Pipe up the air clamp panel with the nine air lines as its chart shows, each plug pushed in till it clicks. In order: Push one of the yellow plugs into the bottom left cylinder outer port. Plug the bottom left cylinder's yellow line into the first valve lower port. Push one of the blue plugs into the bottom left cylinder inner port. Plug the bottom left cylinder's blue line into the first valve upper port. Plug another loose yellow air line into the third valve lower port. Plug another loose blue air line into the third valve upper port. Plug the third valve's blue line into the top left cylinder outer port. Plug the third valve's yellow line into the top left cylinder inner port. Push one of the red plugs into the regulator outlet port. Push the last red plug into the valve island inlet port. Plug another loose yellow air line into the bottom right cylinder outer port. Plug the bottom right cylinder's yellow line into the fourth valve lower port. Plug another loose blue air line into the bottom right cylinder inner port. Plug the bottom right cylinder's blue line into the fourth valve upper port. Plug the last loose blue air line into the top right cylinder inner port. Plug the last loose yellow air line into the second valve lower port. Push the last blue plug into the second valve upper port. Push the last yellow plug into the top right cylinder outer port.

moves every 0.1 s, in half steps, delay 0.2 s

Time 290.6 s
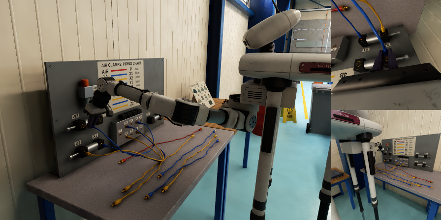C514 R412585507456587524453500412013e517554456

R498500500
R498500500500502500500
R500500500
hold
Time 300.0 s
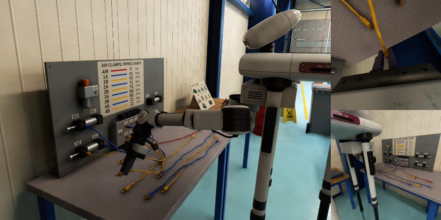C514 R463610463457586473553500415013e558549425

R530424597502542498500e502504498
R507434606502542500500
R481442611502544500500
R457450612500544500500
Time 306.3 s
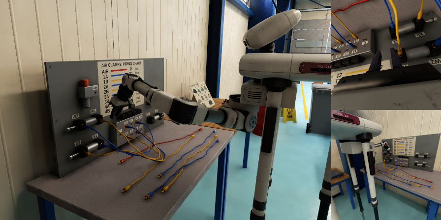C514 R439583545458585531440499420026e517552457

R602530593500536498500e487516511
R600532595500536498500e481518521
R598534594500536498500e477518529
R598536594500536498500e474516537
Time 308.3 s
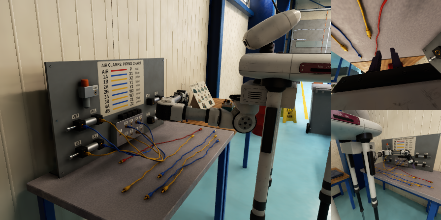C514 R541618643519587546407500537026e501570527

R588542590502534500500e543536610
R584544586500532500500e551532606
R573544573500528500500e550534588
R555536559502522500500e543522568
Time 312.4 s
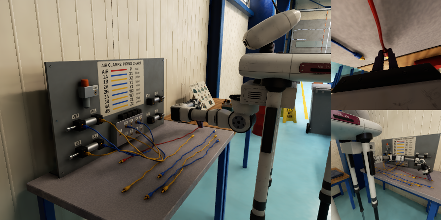C514 R569633670530587539421500561013e520579564

R545380514500492500500e523434521
R547376514500492500500e531430525
R549374514500490498500e535430526
R550378512500490498500e539432524
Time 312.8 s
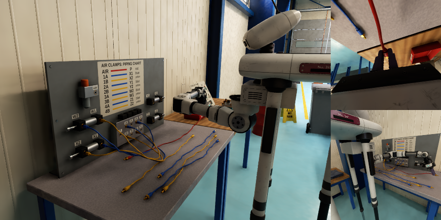C514 R579607673528587541418500557013e524565568

R550378512500492500500e545434524
R552376512500492500500e551432522
R554376512500490500500e557432521
R552378512502490500500e563434523
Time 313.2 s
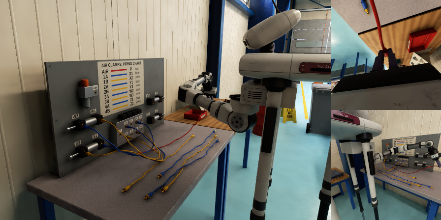C514 R589581675526587542414500551013e534551573

R554378512502492500500e569450527
R554380512502492500500e579466536
R552384510500492500500e587474534
R544400508500492500500e585476530
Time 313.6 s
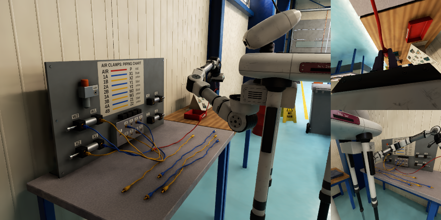C514 R600556678523587544411500546013e548541579

R536420508500494500500e575474519
R526444505502496502500
R516464503502496502500
R506484502
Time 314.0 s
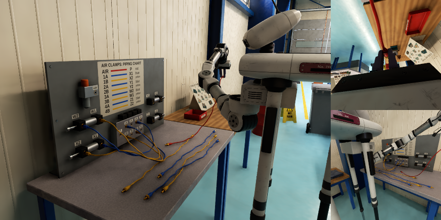C514 R607540679522587545409501542013e563535583

hold
hold
hold
hold
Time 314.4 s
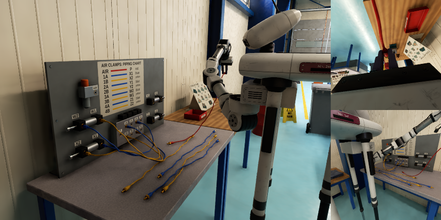C514 R609537679520587546409500541013e565534583

hold
hold
hold
hold
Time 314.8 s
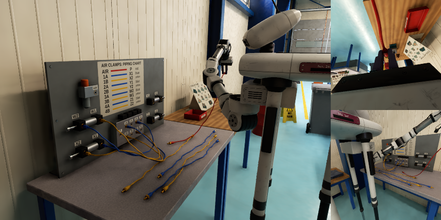C514 R609537679520587546409500541013e565534583

hold
hold
hold
hold
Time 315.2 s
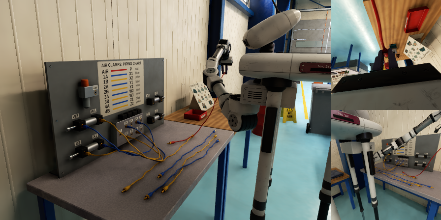C514 R609537679520587546409500541013e565534583

hold
R492498490
R483496477498500498500
R468494455498494498500e443510483
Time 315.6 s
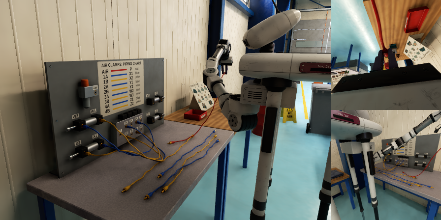C514 R609537679520587546409500541013e564534583

R455492434498488500500e423516475
R438488413500482500500e404512458
R426486401498478500500e398504441
R419486392498476500500e401500432
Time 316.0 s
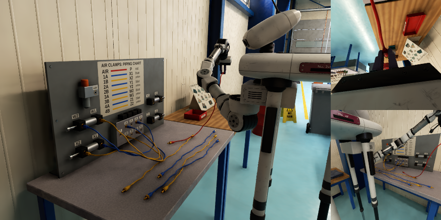C514 R599535666517586547406500534013e549536577

R419486390498476500500e409498424
R417490390498476500500e417500420
R415490390496476500500e424494411
R415490392498476500500e430492405
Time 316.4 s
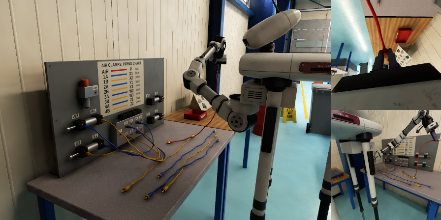C514 R583533644509586550401500517013e529537562

R415490392498476500500e436498403
R413492394498476500500e444508407
R409494394496476500500e450512408
R409496396498476498500e455508394
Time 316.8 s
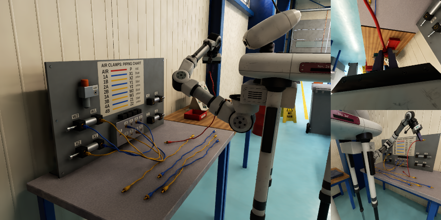C514 R567531625501586551400500502013e516537542

R407496396498476498500e464494372
R407496396498476500500e474492365
R404498398498476500500e484496363
R404500400498476500500e492504368
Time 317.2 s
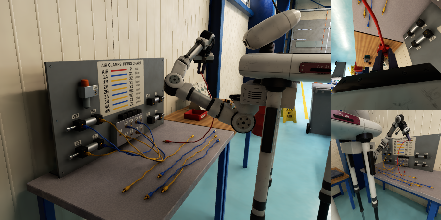C514 R549530603493586550401501485013e508537518

R400502401498476500500e504504366
R400504401498476500500e512508372
R400506403500474500500e521510377
R398508407500474500500e527512387
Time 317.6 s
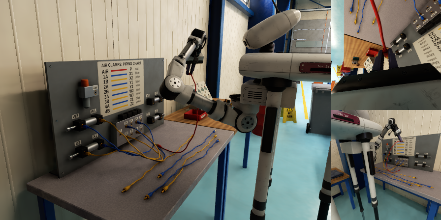C514 R526531580484587547406501467013e508538491

R396510407500474500500e537508392
R394512409498476500500e538508404
R394514411498476500500e531516423
R392516415500476500500e529518435
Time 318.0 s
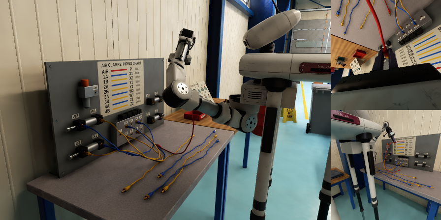C514 R505533561476587544413501450013e514541468

R390520417500474502500e535508439
R387520421500474502500e530506451
R387522423500476502500e517512469
R383524429498476500500e507516482
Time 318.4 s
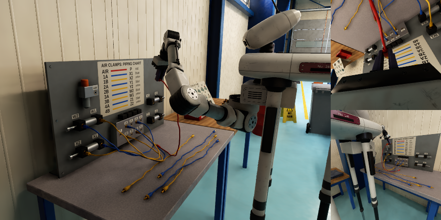C514 R486536546469587539422501438013e521544456

R381526433498474500500e498516494
R379526441500474502500e492512504
R376528448500476502500e487508513
R373530464498476502500e479502529
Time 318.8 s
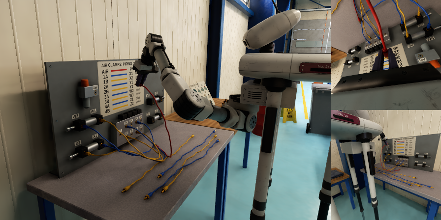C514 R462541532464587533434501425013e521547454

R377530481498476502500e470498545
R392524501498478502500e468496555
R411518514500484504500e465504557
R439508521500492504500e472504549
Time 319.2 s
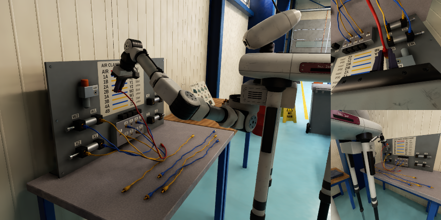C514 R434548525459587526449501414013e515547462

R463504518500496502500
R483500513
R494500508
hold
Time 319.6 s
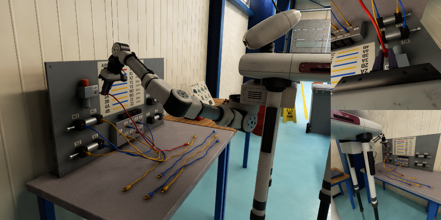C514 R425549528457587524452500412013e511547469

hold
hold
hold
hold
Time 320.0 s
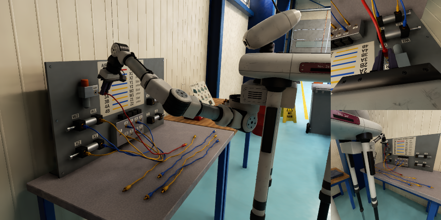C514 R425549528456587524452500412013e511547470

R502498502
hold
hold
hold
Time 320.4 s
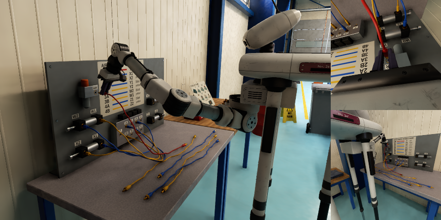C514 R425549528456587524452500412013e511547470

R492500504
R486500507
R481500511
R479500511
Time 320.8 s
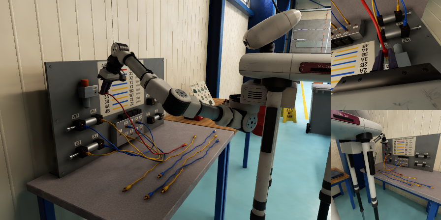C514 R423549529457587524452501412013e510547471

R479500511500500502500
R480500509
R481500511500500504500
R481498513502500504500
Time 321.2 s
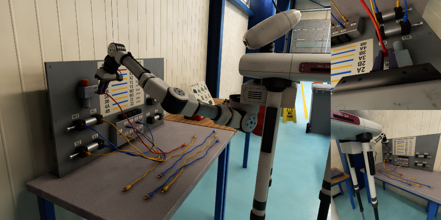C514 R419549531457587524452500412013e509547476

R485498511
R485500511504502504500
R486500509
R490500508502500506500
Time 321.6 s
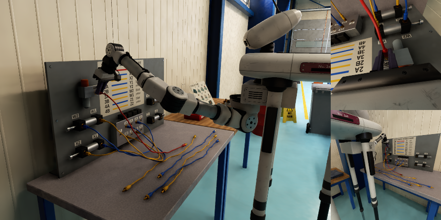C514 R417549532456587524452500412013e508546479

hold
hold
R496498504
R500498502
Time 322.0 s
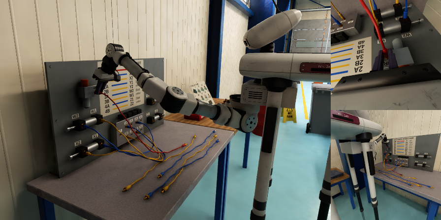C514 R417549532455586524453500412013e508547478

R502498502
R504498502
hold
hold
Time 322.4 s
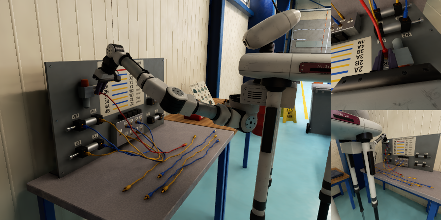C514 R417549532454586524453499412013e508547477

R504498500502502500512
hold
hold
hold
hold
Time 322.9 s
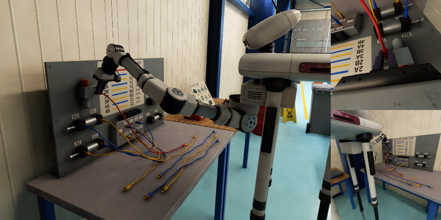C514 R417549532454585525452500412025e508547477

R498502500
hold
hold
hold
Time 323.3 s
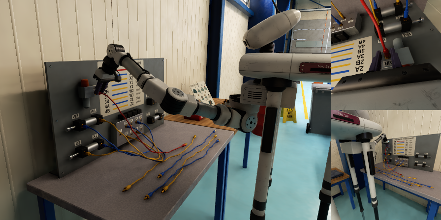C514 R417549532454585525452500412025e508547477

R506492496
R516482493
R538466490500506500500e515482477
R558462497500514500500e519484467
R581480524500526500500e516504461
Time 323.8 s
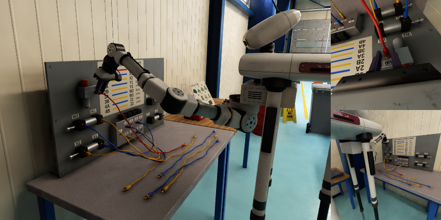C514 R420547531454585525452500412025e510546474

R596508554500536498500e508522466
R601528579500542498500e499532478
R600532587500542498500e492534492
R600534589500544498500e488534501
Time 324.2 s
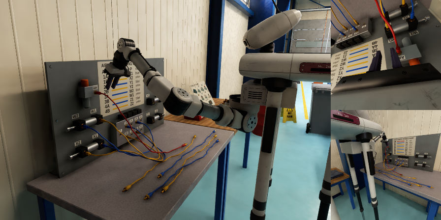C514 R437544538460585533436500423025e512549467

R600536589500544498500e486532509
R600540589500544498500e483534515
R598544586500542496500e481536521
R599550580500542498500e481538523
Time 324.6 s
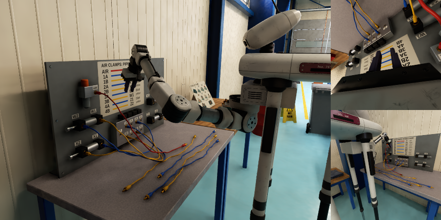C514 R457551555471585543416499446025e509555468

R599556576500544498500e483542521
R599564570500544498500e483544525
R597570564500542498500e485548523
R594578556500542498500
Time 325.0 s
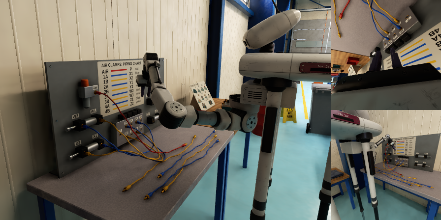C514 R477562571486586549404499473025e506564472

R592586546498542498500
R586592536500542498500
R583600528500540500500e497572514
R577606519500540500500e504570504
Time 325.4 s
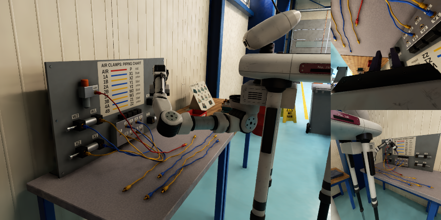C514 R498581583503586550400500506025e504576477

R573608515500540500500e508572504
R570610509500542498500e510574506
R566614507498542498500e512574507
R562614507498540500500e514570509
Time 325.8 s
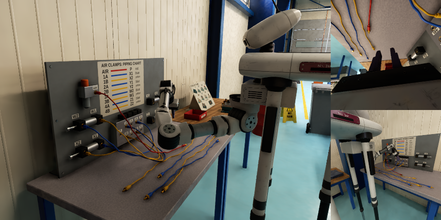C514 R513603587517586548406500535025e505591478

R558608509500538500500e516564511
R552592510500532500500
R540574512500524500500
R528550511
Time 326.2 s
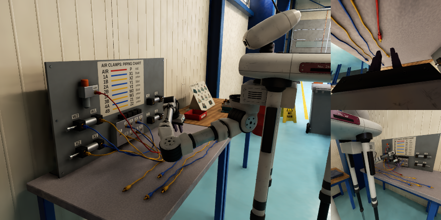C514 R524623588528586542417500556025e508605480

R518530511500504500500
R508514506
hold
hold
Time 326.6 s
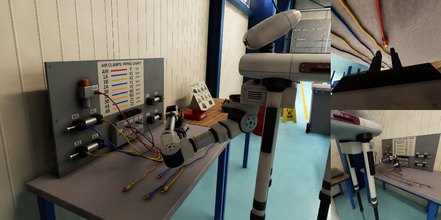C514 R529632591531586539422500563025e509609482

hold
hold
Re492476496
Re484448489
Re481428485
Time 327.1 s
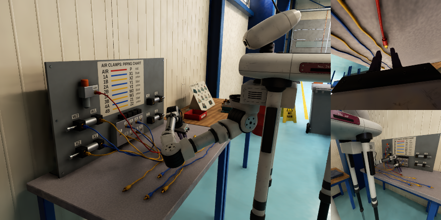C514 R529633591531586539422500563025e508608482

Re481418485
R498500498e484416489
Re486412489
Re490416496
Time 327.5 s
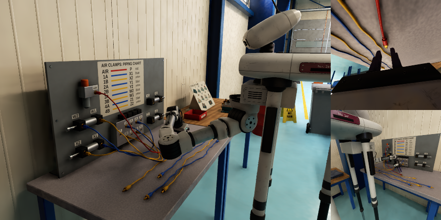C514 R529633591531587539422500563025e504592479

R498500500e492414502
R498498500e496416506
R498498500500498500500e500422508
Re502444508
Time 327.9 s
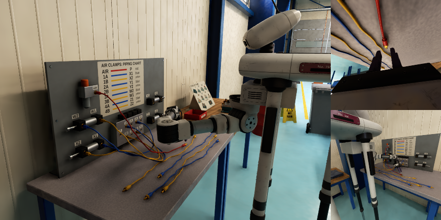C514 R529633591532587539422500563025e503574479

hold
hold
hold
hold
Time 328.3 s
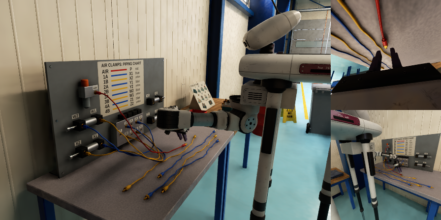C514 R529632591531587539422500562025e503567480

R500508500e498498502
R500516500500502502500e498498506
R500528502
R500538502
